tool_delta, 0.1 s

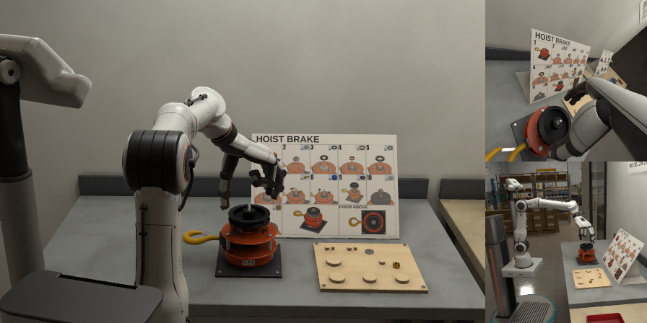R 14 639 1411, 0 100 1, 86 -1 50, 117, tips 21 -3 176, 34 136 178, 9 135 178, -14 58 91, -30 56 83. Base. Camera 1648, 0 36 93, 100 0 0

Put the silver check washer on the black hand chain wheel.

R501500495500500500501t500500500i500500500m500500499r500500501l500500501 B500500500
